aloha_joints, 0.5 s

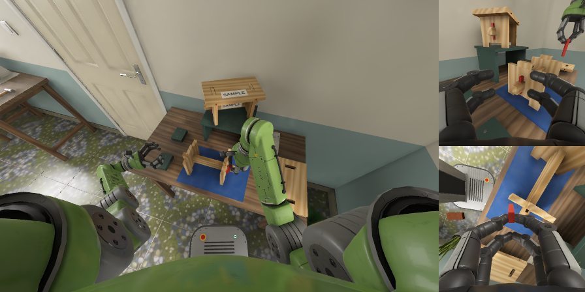R joints -16 -42 84 81 118 161 117, 387 -73 248, 6 16 -98, 97 20 9, 3, tips 19 -10 145, 18 9 146, -18 5 145, -18 -4 145. L joints 46 18 23 28 137 -141 32, 506 302 174, 42 -91 0, -91 -42 0, 56, tips 18 36 136, 18 -36 136, -18 -36 136, -18 36 136. Torso joints 777. Base. Camera 103 1 832, 55 -1 -83, -1 -100 0
[0.805, 0.308, 0.404, 0.485, 2.393, -2.467, 0.564, 0.44, 0.018, 0.036, 0.136, 0.018, -0.036, 0.136, -0.018, -0.036, 0.136, -0.018, 0.036, 0.136, -0.274, -0.726, 1.463, 1.419, 2.054, 2.811, 2.034, 0.02, 0.019, -0.010, 0.145, 0.018, 0.009, 0.146, -0.018, 0.005, 0.145, -0.018, -0.004, 0.145, 0.777, 0.000, 0.000, 0.000]

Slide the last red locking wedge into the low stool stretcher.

[0.806, 0.300, 0.415, 0.490, 2.400, -2.472, 0.574, 0.44, 0.018, 0.035, 0.136, 0.018, -0.036, 0.136, -0.018, -0.036, 0.136, -0.018, 0.036, 0.136, -0.206, -0.528, 1.346, 1.207, 2.097, 2.635, 2.558, 0.00, 0.019, 0.021, 0.125, 0.018, -0.034, 0.112, -0.018, -0.036, 0.111, -0.018, 0.037, 0.111, 0.776, 0.000, 0.000, 0.000]
